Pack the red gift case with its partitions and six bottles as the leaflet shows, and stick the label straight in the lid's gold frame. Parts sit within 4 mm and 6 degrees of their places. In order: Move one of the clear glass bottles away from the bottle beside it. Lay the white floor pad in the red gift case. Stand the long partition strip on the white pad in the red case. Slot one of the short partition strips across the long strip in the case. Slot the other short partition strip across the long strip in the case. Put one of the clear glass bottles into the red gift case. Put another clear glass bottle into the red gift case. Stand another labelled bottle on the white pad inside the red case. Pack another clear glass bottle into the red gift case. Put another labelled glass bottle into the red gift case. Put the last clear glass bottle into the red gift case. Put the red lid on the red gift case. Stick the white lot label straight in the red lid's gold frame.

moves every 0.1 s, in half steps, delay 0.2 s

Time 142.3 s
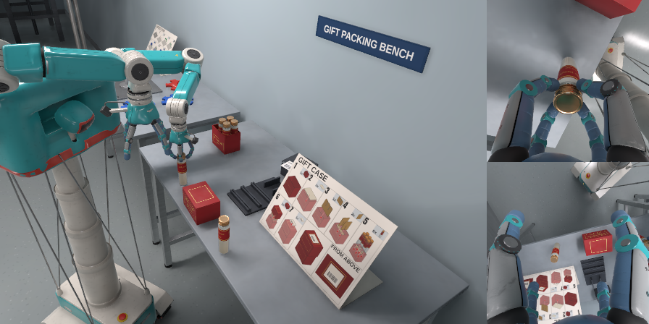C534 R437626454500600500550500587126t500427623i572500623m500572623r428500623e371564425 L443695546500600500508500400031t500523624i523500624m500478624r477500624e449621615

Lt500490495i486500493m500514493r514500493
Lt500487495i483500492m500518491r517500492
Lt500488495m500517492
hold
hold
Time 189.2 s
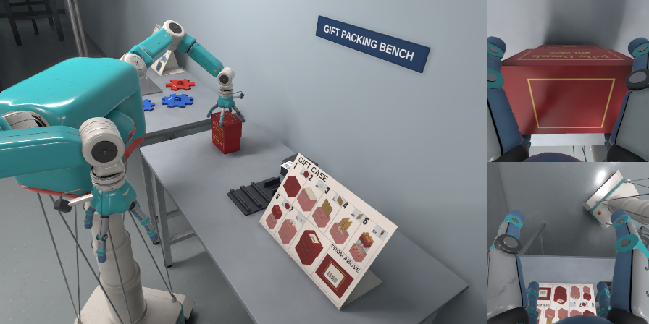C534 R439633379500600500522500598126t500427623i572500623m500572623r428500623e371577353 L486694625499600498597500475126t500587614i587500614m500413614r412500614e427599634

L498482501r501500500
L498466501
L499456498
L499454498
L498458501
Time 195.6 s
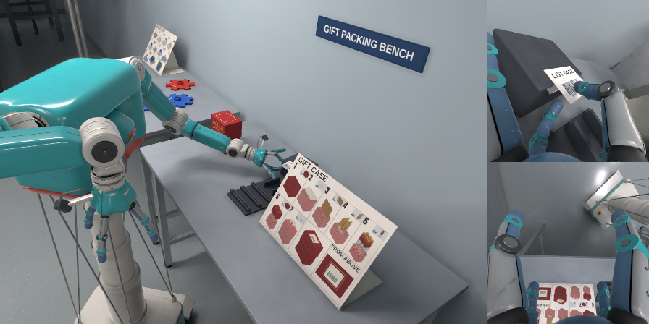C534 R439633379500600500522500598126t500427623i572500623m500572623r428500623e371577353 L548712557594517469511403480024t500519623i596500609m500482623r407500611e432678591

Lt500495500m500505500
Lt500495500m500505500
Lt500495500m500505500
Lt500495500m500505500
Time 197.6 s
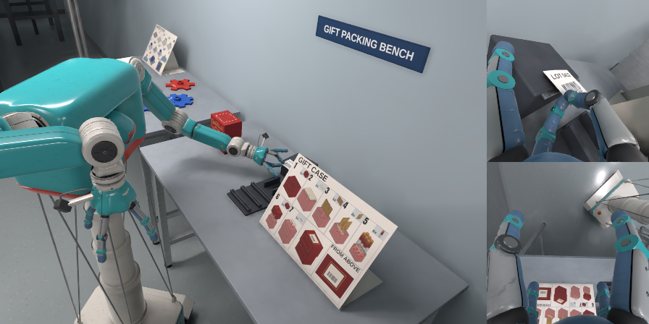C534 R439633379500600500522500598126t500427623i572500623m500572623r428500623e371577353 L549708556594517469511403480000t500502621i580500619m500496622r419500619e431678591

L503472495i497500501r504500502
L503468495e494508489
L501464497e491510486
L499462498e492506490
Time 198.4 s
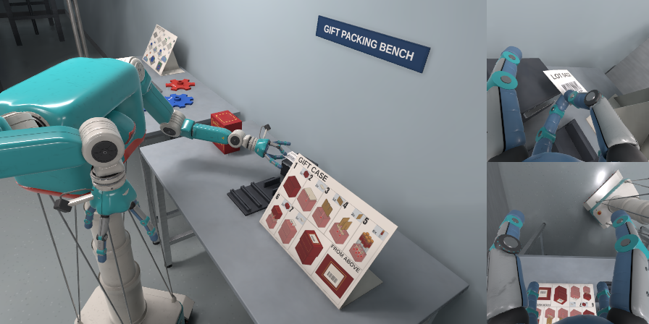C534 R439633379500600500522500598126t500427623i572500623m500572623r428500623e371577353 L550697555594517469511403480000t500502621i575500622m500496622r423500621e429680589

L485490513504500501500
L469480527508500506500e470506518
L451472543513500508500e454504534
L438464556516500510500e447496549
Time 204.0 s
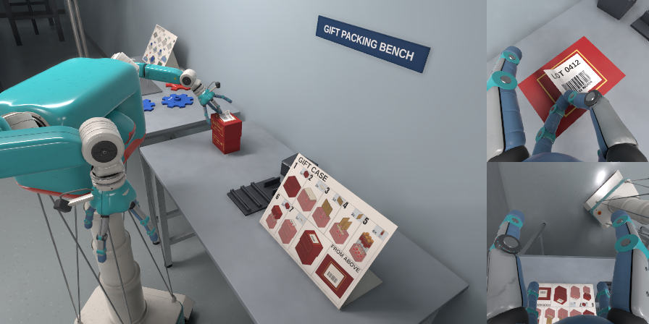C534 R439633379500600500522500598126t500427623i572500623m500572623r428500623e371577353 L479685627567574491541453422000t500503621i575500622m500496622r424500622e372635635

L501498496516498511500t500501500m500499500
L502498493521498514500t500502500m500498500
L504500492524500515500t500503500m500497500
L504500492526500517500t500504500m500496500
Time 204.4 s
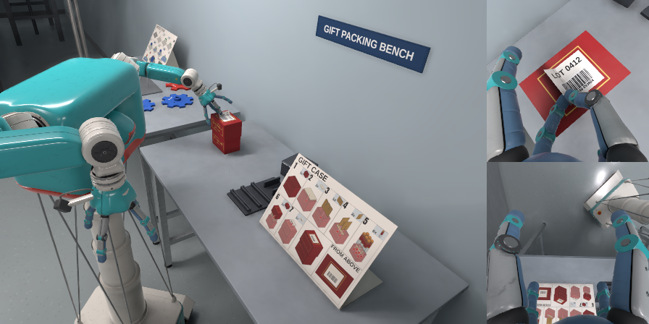C534 R439633379500600500522500598126t500427623i572500623m500572623r428500623e371577353 L479686627562578499544464418000t500504622i575500622m500495623r424500622e374634636

L504500492530500520500t500511500i509500495m500489500r490500495
L506502492532500519500t500509501i515500492m500488500r488500493
L504502492532500519500i514500492m500489500r489500493
L503504495526500517500i509500494m500492500r490500492
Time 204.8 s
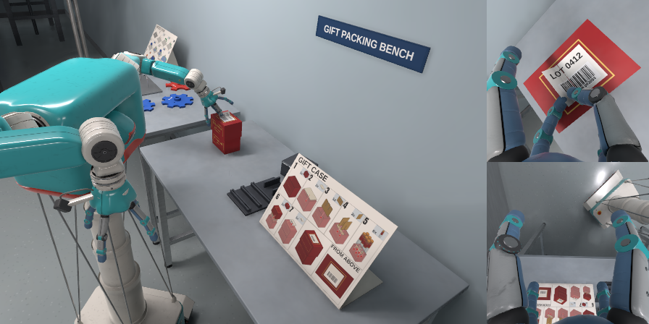C534 R439633379500600500522500598126t500427623i572500623m500572623r428500623e371577353 L479687626552584515547487413007t500510622i577500621m500490623r421500621e383631638

L501504497519500513500t500506500i508500494m500490500r489500491
L499502498511500507500t500515500m500482499
L497502503t500521501m500478500r494500495
L496500506498500501500t500523502i502500498m500478500
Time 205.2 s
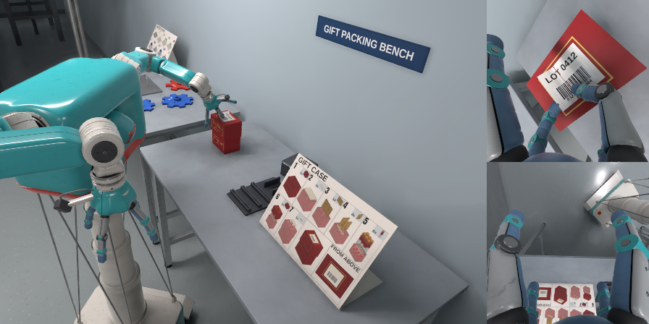C534 R439633379500600500522500598126t500427623i572500623m500572623r428500623e371577353 L480687625542585533547510412021t500515622i591500612m500480622r410500614e394627640

L492502507496500499500t500521503m500484501r497500498
L494504506t500514502m500499501
L496504506497500499500t500511502m500507501r499500499
L497504505m500508501
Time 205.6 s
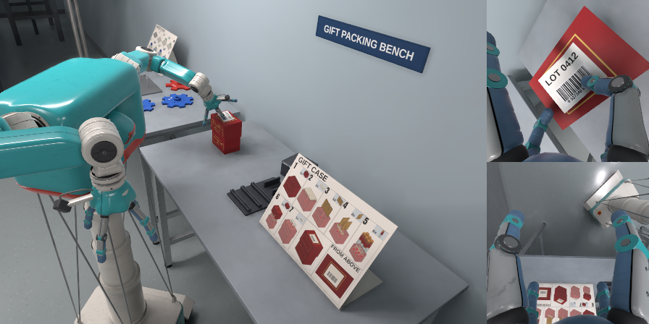C534 R439633379500600500522500598126t500427623i572500623m500572623r428500623e371577353 L480687626542584533547511412058t500532621i595500609m500461622r405500609e394627640

L496504506498500501500t500506502
L496504506498500501500t500504502
L496504506498500501500t500502502
L496506508498500501500t500500502
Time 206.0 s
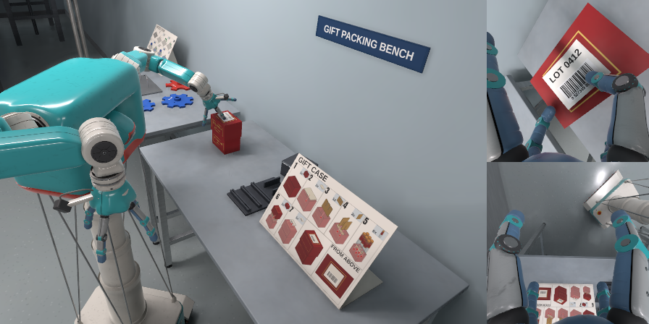C534 R439633379500600500522500598126t500427623i572500623m500572623r428500623e371577353 L479687627543585532547509412058t500538622i596500608m500467623r405500610e392627640

L496506508498500501500t500498501
L496506508t500496501
Lt500494500
Lt500493500
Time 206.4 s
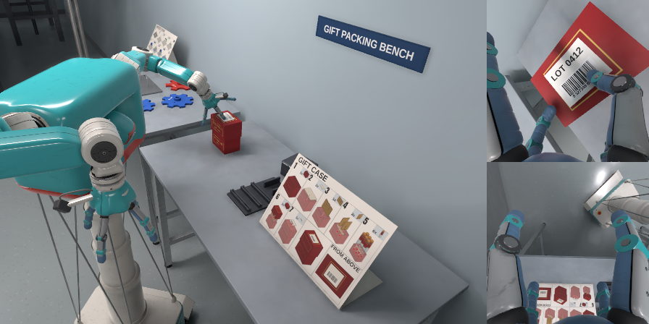C534 R439633379500600500522500598126t500427623i572500623m500572623r428500623e371577353 L479687628544585530547506412058t500540624i596500608m500468623r405500610e390627640

L496506506501500502500t500493499
Lt500493499
Lt500494499
L497504503500498500500t500492499m500504500
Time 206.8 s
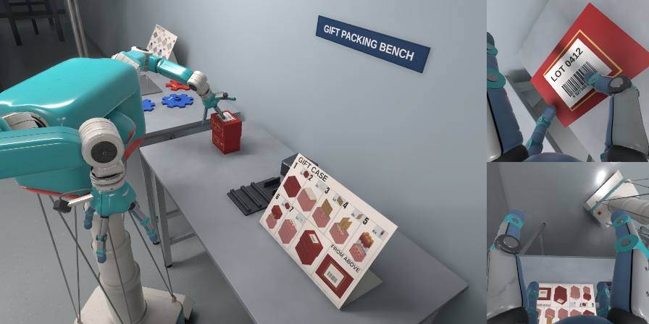C534 R439633379500600500522500598126t500427623i572500623m500572623r428500623e371577353 L479687628544585529547506412053t500535624i596500608m500468623r405500610e389627640

L497496503495492497500t500487499m500511500
L497488505490486495500t500489496i499500501m500513496r500500499
L506482500492490494500t500478490i497500503m500530485r502500502
L513482494t500470481i495500504m500540470r504500503
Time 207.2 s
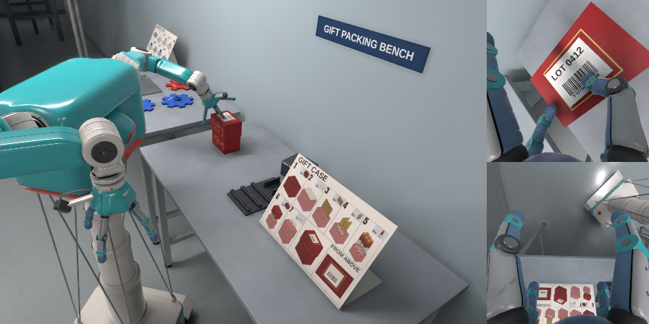C534 R439633379500600500522500598126t500427623i572500623m500572623r428500623e371577353 L478687628544585529551503414037t500525623i596500608m500474623r405500610e388628640

L520486491t500504504i501500499m500494505r497500497
L522494491t500507506i501500499m500492509r497500497
L517504494t500514507i503500497m500481511r496500496
L510508497t500507503
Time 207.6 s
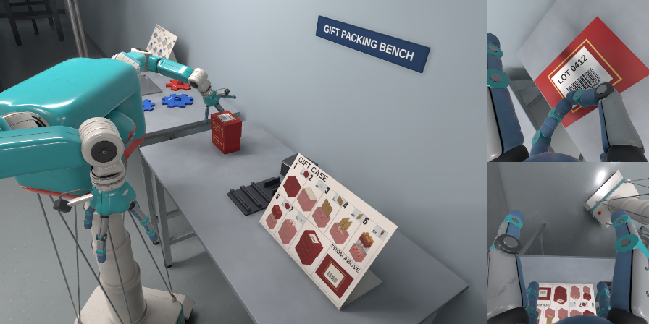C534 R439633379500600500522500598126t500427623i572500623m500572623r428500623e371577353 L481684627545585528553500415000t500508616i593500611m500497612r408500612e391628640

L504512499
L500514500
L500514500i500500501
L500510500
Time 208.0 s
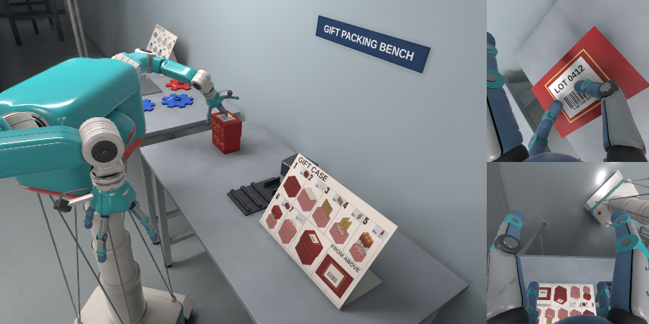C534 R439633379500600500522500598126t500427623i572500623m500572623r428500623e371577353 L484686626545585528553500415028t500521623i596500608m500480623r404500609e394630639

Li501500500
hold
L498496501t500502500
L497490499
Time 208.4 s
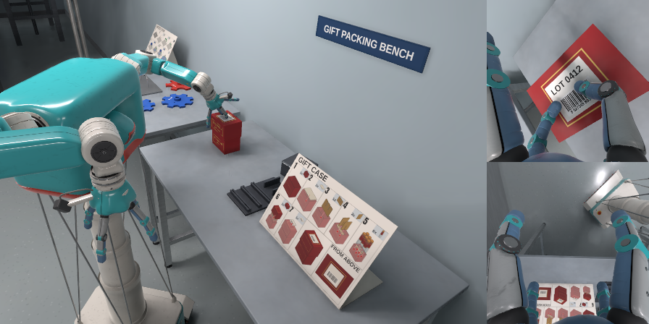C534 R439633379500600500522500598126t500427623i572500623m500572623r428500623e371577353 L484688626545584528553500415028t500520623i596500608m500479623r404500608e394630639

L506490492
L511494482
L508500487t500499500
L503504497
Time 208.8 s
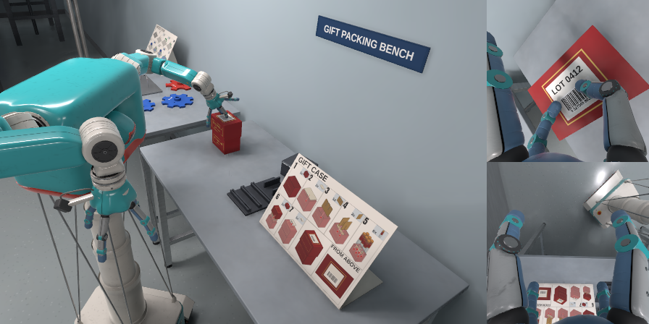C534 R439633379500600500522500598126t500427623i572500623m500572623r428500623e371577353 L484687625545585528553500415030t500522623i596500609m500479623r404500608e395630639

L500508500
L498506501
hold
L498502501
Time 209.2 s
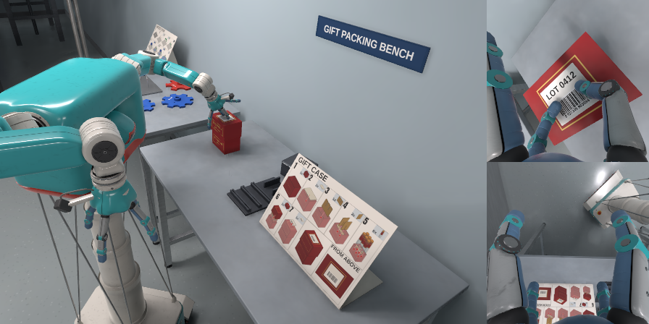C534 R439633379500600500522500598126t500427623i572500623m500572623r428500623e371577353 L486688624545585528553500415028t500521623i596500609m500479623r404500608e397631639

L498496501t500501501
L498488501
L497476499
L497470497
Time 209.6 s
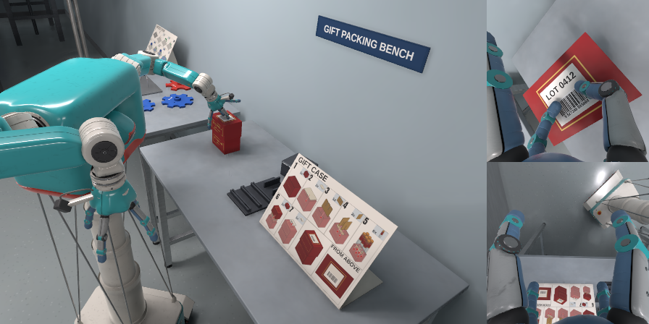C534 R439633379500600500522500598126t500427623i572500623m500572623r428500623e371577353 L485688624545585528553500415029t500521623i596500609m500479623r404500608e397631639

L497480497
L497492499
hold
hold
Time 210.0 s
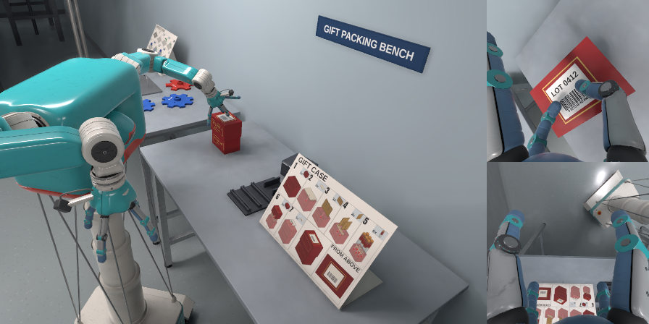C534 R439633379500600500522500598126t500427623i572500623m500572623r428500623e371577353 L485683623545585528553500415030t500522624i596500609m500479623r404500608e396629640

L498482501
L498462501t500504499m500496500
L497446499t500512499m500488500
L494434496t500520500m500480500
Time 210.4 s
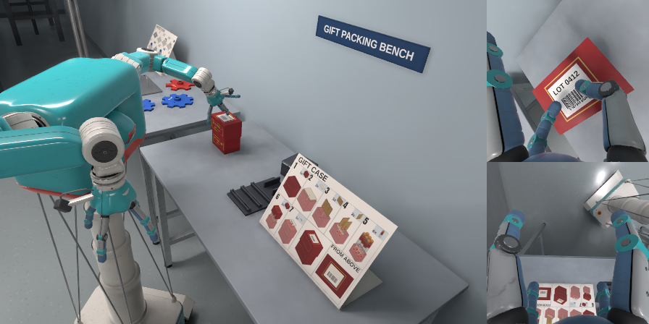C534 R439633379500600500522500598126t500427623i572500623m500572623r428500623e371577353 L485681623545585528553500415030t500522624i596500609m500478623r404500608e396628640

L484426490t500524500m500475500
L474424483t500519500m500480500
L468434479
L465450478e484488501
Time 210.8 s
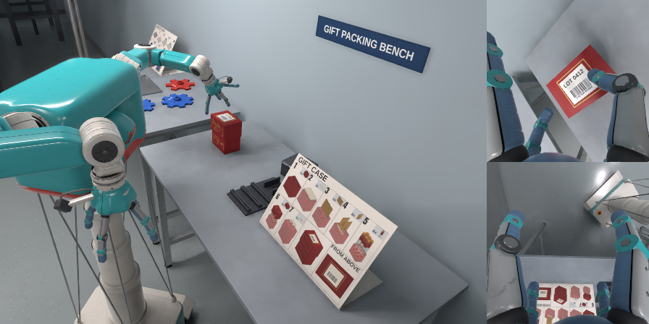C534 R439633379500600500522500598126t500427623i572500623m500572623r428500623e371577353 L482664621545585528553500415080t500547623i596500609m500454623r404500608e394622641

L468466481e485492501
L479478486
L489488493m500499500
hold
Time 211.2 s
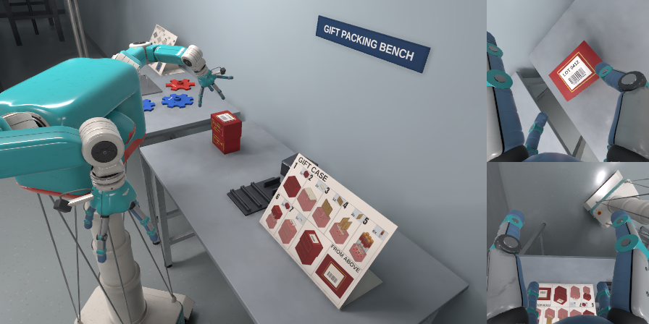C534 R439633379500600500522500598126t500427623i572500623m500572623r428500623e371577353 L475656617545585528553500415089t500552623i596500609m500449623r404500608e391621641

L498498501
hold
hold
hold
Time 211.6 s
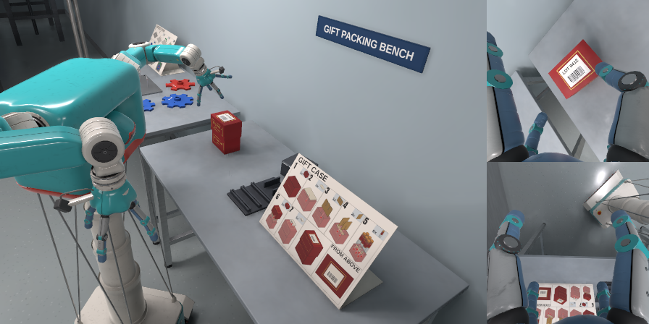C534 R439633379500600500522500598126t500427623i572500623m500572623r428500623e371577353 L475656617545585528553500415090t500552623i596500609m500449623r404500608e391621641

hold
hold
hold
hold
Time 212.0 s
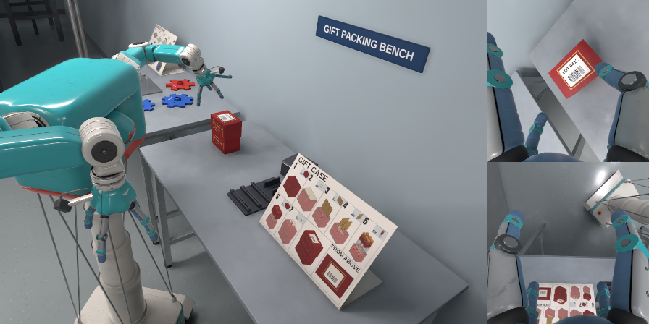C534 R439633379500600500522500598126t500427623i572500623m500572623r428500623e371577353 L475656617545585528553500415090t500552623i596500609m500449623r404500608e391621641

done
